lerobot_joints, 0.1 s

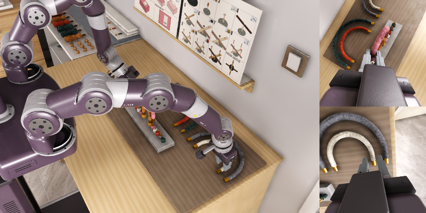R joints 23 70 12 54 10 33 -33, 592 -393 56, 21 1 -98, 4 -100 0, 29. L joints -10 38 21 115 -49 -37 -13, 460 17 152, 39 -52 -76, -91 -35 -23, 16. Torso joints 766. Base. Camera 36 -864 973, 37 64 -67, 86 -50 0
{"right_j1.pos": 23.1, "right_j2.pos": 70.3, "right_j3.pos": 12.3, "right_j4.pos": 53.8, "right_j5.pos": 9.8, "right_j6.pos": 32.6, "right_j7.pos": -32.8, "right_grip.pos": 31, "left_j1.pos": -9.7, "left_j2.pos": 37.6, "left_j3.pos": 21.1, "left_j4.pos": 115.1, "left_j5.pos": -48.8, "left_j6.pos": -36.7, "left_j7.pos": -13.4, "left_grip.pos": 17, "t1.pos": 765.7, "forward.pos": 0.0, "left.pos": 0.0, "turn_left.pos": 0.0}

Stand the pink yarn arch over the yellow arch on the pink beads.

{"right_j1.pos": 23.2, "right_j2.pos": 70.5, "right_j3.pos": 12.1, "right_j4.pos": 53.5, "right_j5.pos": 9.9, "right_j6.pos": 33.0, "right_j7.pos": -33.0, "right_grip.pos": 31, "left_j1.pos": -10.0, "left_j2.pos": 38.3, "left_j3.pos": 21.4, "left_j4.pos": 115.8, "left_j5.pos": -46.6, "left_j6.pos": -37.8, "left_j7.pos": -15.7, "left_grip.pos": 0, "t1.pos": 764.7, "forward.pos": 0.1, "left.pos": 0.1, "turn_left.pos": 0.0}
